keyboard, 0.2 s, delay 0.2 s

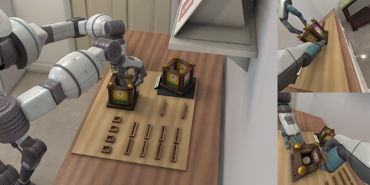R -31 973 1286, 0 100 2, 83 -1 55, 32, tips 20 30 153, 34 83 155, 9 82 154. L -73 1113 1504, 18 98 -4, -20 8 98, 36, tips 73 -128 92, 37 -177 119, 7 -190 125. Base. Camera 1114, 0 62 78, 100 0 0

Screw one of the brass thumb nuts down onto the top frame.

R> d12 w5 x5 thumb 1 2 0 L> x15 middle -1 0 0
